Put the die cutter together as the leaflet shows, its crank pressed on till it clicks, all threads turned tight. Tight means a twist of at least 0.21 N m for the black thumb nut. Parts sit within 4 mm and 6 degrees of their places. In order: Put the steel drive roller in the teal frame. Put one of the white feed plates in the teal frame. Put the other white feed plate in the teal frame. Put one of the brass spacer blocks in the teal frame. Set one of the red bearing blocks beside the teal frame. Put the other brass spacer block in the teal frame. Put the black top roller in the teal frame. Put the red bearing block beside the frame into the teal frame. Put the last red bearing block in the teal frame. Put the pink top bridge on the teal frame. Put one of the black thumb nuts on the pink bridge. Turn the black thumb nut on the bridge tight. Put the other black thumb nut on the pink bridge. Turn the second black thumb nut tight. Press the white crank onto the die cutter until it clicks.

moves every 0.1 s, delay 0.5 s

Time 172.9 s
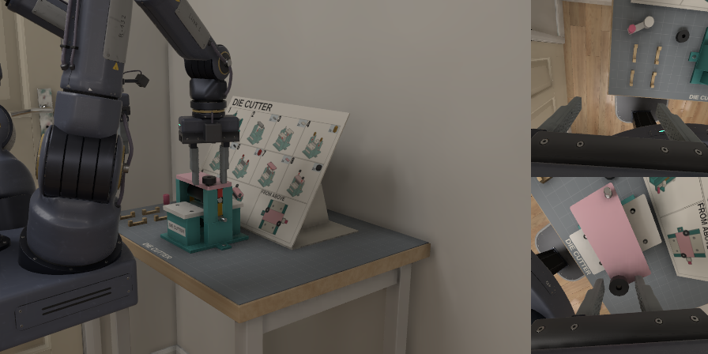C514 R471575539500600500592500539044e442468485 L411569593500600499561499421110e347470569

R499499499500438500476
R500499499500438500500
R500500499500441500500
R499500499501461500500
hold
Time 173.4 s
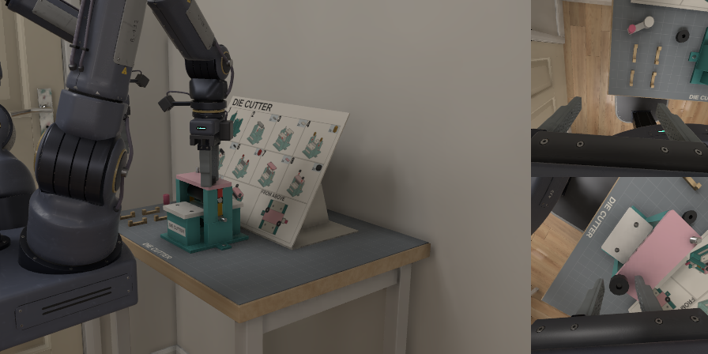C514 R471575539500600500505500600044e449469480 L411569593500600499561499421110e347470569

R500499499500498500500
hold
hold
hold
R500499499500525500493e494498504
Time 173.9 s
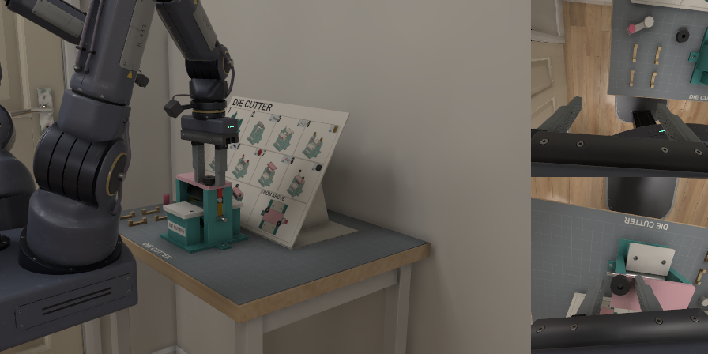C514 R471575538500600500419500559044e454470478 L411569593500600499561499421110e347470569

R500499499500549500504
R500499499500561500500
R500499499500562500500
R500499499499561500500
R500499499499561500500e487498508
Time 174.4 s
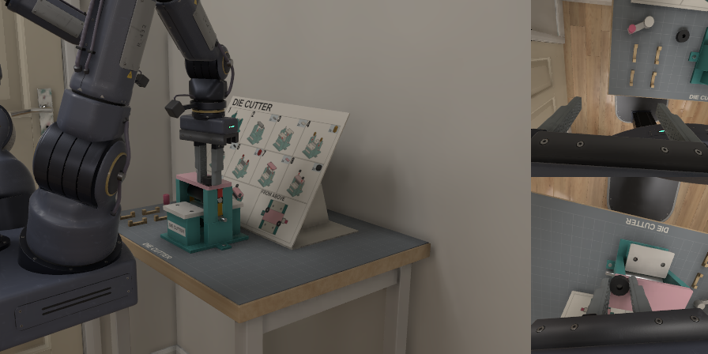C514 R471575539500600500420499559026e454470478 L411569593500600499561499421110e347470569

R500499499499561500500
R500499499499561499500
R500499499499562500500
R500499499500561500500e485499509
R500499499500560500500
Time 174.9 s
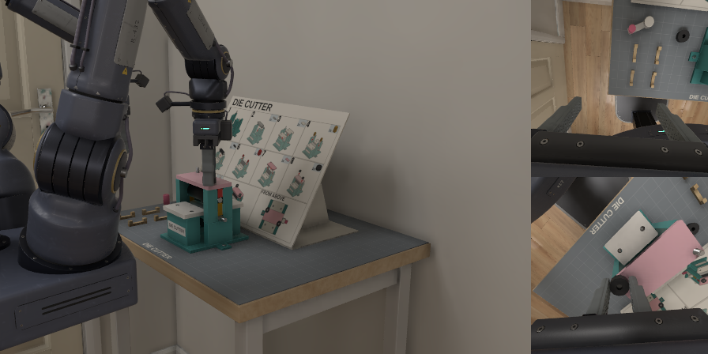C514 R471575539499600500513500599026e450469480 L411569593500600499561499421110e348470569

R500499499499560500500
R500499499499561500500e481500513
R500499499500560500500
R500499499500560500500
R500499499500560500500e475503517
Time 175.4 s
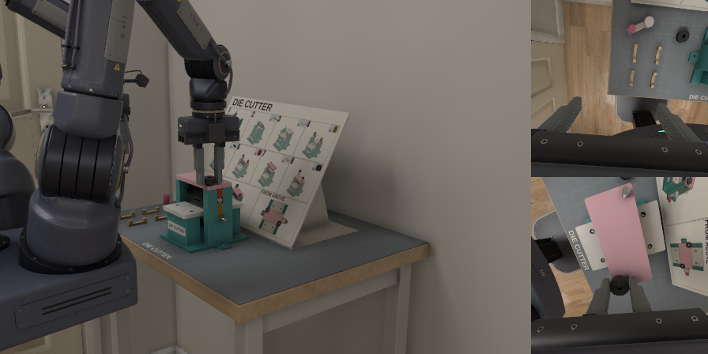C514 R471575539499600500594501534026e443468484 L411569593500600499561499421110e347470569

R500499499499562500500
R500499499499561500500
R500499499499562500500
R500499499499561499500
R500499499499561499500e469514526
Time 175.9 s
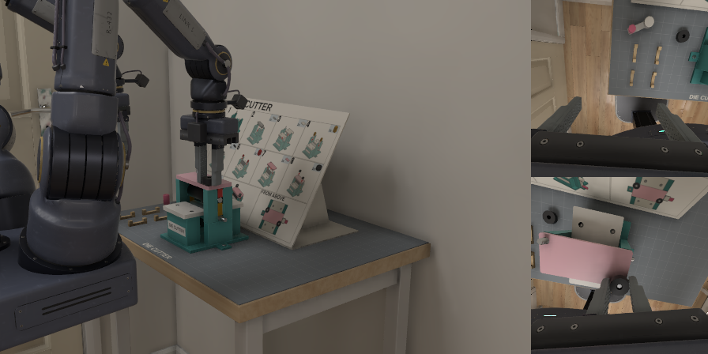C514 R471575539499600500574501433026e434468490 L411569593500600499561499421110e347470569

R500499499499561499500
R500499499499560500500
R500499499499561500500
R500499499499561500500e474524529
R500499499500557500500
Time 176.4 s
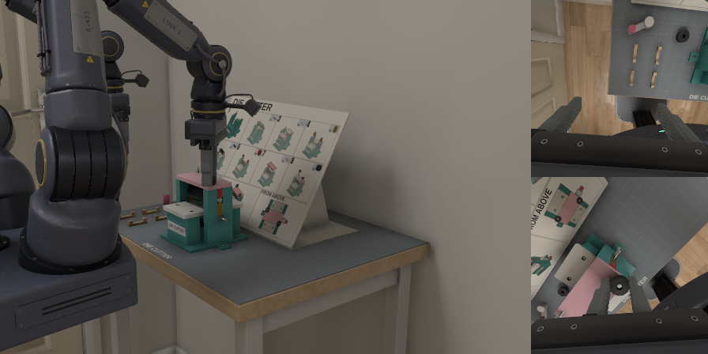C514 R471575539499600500474500403026e420471501 L411569593500600499561499421110e347470569

R500500499500493500500
hold
R500500498
R500500498500499500500
hold
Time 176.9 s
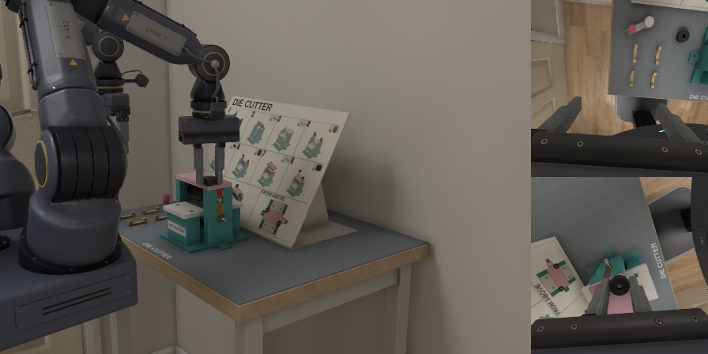C514 R471575539499600500403499476028e406481514 L411569593500600499561499421110e347470569

R500500498500501500500
R500500498500507500500
R500500498500515500500
R500500498500521500500
R500500498500521500500
R500500498500515500500
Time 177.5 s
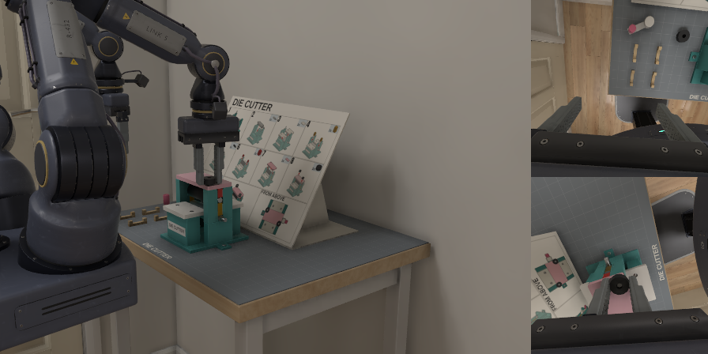C514 R471575539499600501408500460026e407480513 L410569593500600499561499421110e347470569

hold
hold
hold
hold
R500500499500506500500
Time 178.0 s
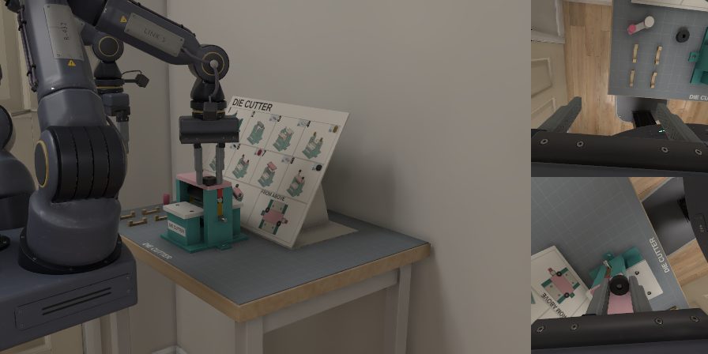C514 R471575539499600501402499483027e405483516 L411569593500600499561499421110e347470569

R500500499500511500500
R500500499500509500500
hold
hold
hold
hold
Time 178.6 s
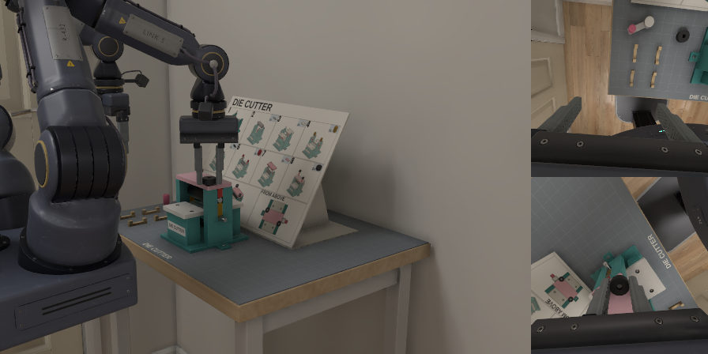C514 R471575539499600501400499491027e404483517 L411569593500600499561499421110e347470569

R500500499500506500492
R500500499500511500500
R500500499500509500500
hold
R500499499500502500500
hold
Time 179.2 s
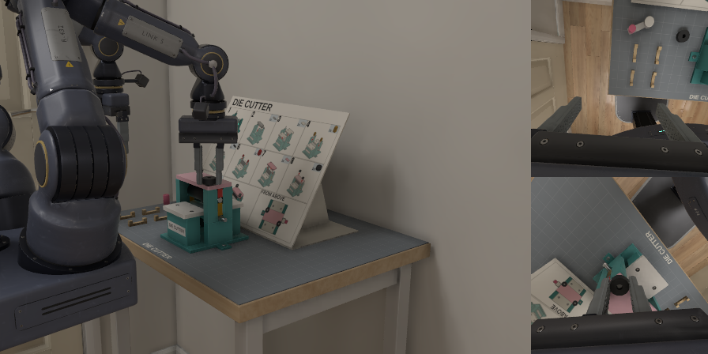C514 R471575539499600501400499499026e403484518 L411569593500600499561499421110e347470569

hold
hold
R500499499500501500514
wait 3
R499500498
hold
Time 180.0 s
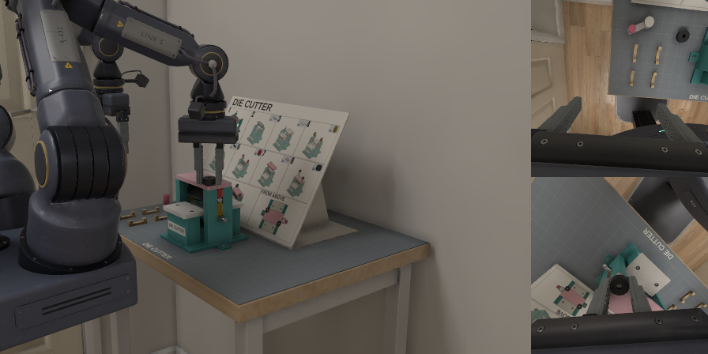C514 R471575539499600500400499508026e402486519 L411569593500600499561499421110e347470569

R500495498
R500487499
R499479502500492500500
R496474507500479500500
R496477510500467500506
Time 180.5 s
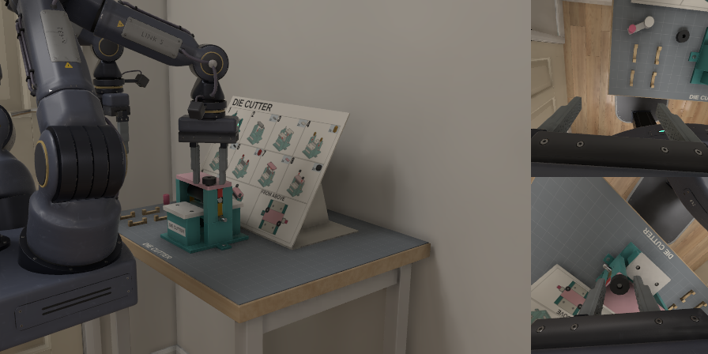C514 R471575539499600500400499509040e402486519 L411569593500600499561499421110e347470569

R495484513500459500500e509486482
R495491514501456500500e512488485
R494496515501455500500
R494498515500455500500
R494499514500456500500
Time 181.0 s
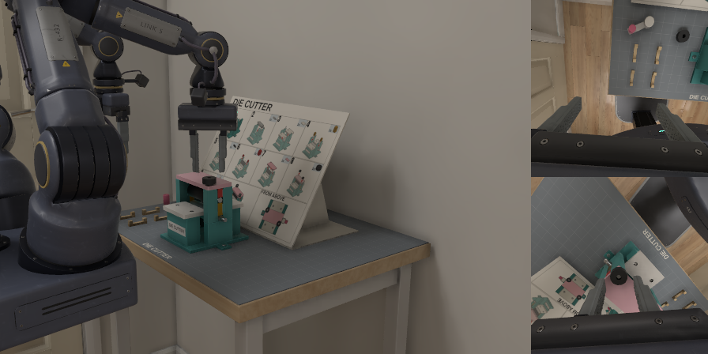C514 R471568540499600500400499496040e402483515 L411569593500600499561499421110e347470569

R495500515501456500500
R495500515501456500500
R494500515500455500500e517495497
R494500514500456500500e515497499
R494500515500455500500e516497500
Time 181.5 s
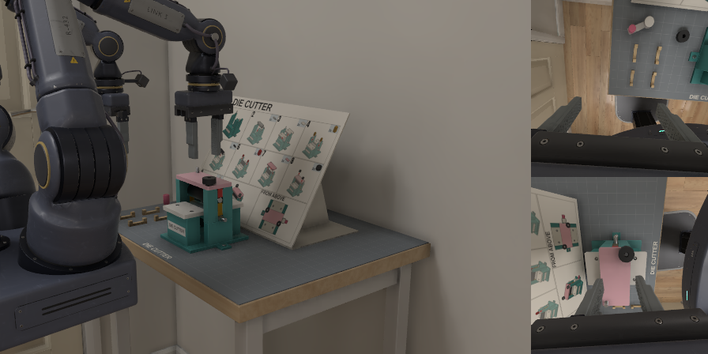C514 R468563548499600500432500427046e408476507 L411569593500600499561499421110e347470569

R495500515501455500500e517498500
R495500514500455500500
R495500514500455500500
R495500514500456500500
R495501514501457500500
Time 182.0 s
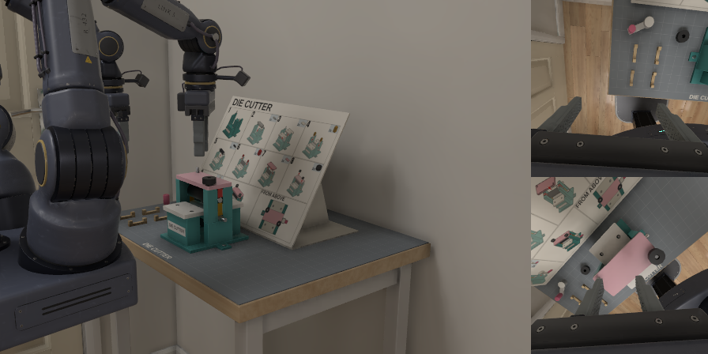C514 R465564556500600500504500400046e417473504 L411569593500600499561499421110e347470569

R494500515501456500500e512502505
R494500515500455500500e511503507
R494500515500455500500e512503507
R495501515500455500500e514503507
R495501515500455500500e513504508
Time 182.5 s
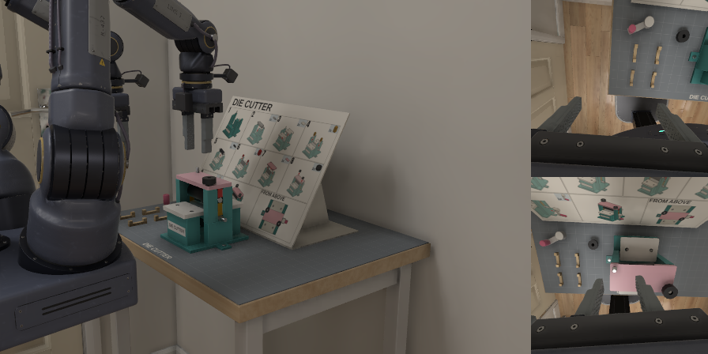C514 R463564564500600499576500435046e426472504 L411569593500600499561499421110e347470569

R495503514500456501500e512505508
R494506514500456501500
R494510514501456500500
R495522513501462500500
R497539509500471500500
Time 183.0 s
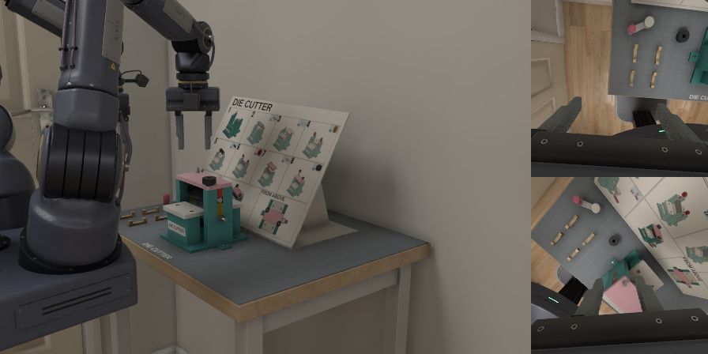C514 R460564573500600499600500510046e432474507 L411569593501600499561499421110e347470569

R498552505500482500500
R499556501e503518526
R499551499
R500543498
R500533498
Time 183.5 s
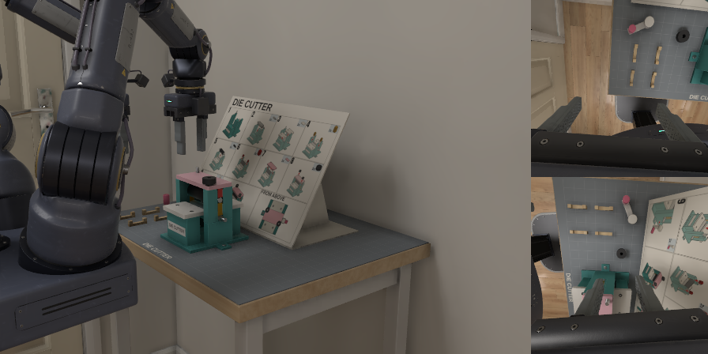C514 R457570581500600500565500576046e439477513 L411569593500600499561499421110e347470569

R500521498
R500512499
hold
hold
hold
